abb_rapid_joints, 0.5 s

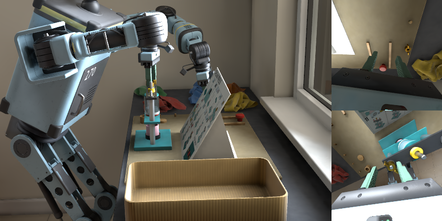R joints 127 0 -92 111 100 -84 -69, 310 77 232, 0 0 -100, -1 -100 0, 54. L joints 128 55 -121 110 -100 63 -123, 501 301 114, 17 1 -98, 0 100 1, 51. Torso joints 418. Base. Camera 784 -1714 654, -22 93 -28, 98 22 -3
T_ROB_R: MoveAbsJ [127.1,-0.2,-92.0,110.6,100.1,-84.1,-69.1], vmax, fine, tool0;
T_ROB_R: g_MoveTo 53.9;
T_ROB_L: MoveAbsJ [128.1,55.0,-120.8,110.3,-99.5,63.1,-122.6], vmax, fine, tool0;
T_ROB_L: g_MoveTo 51.5;
Set_torso [418.1];
Set_base [0.0,0.0,0.0];

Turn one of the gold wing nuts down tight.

T_ROB_R: MoveAbsJ [126.7,-6.6,-91.4,105.5,100.1,-84.6,-67.8], vmax, fine, tool0;
Set_base [-0.1,-0.1,0.0];
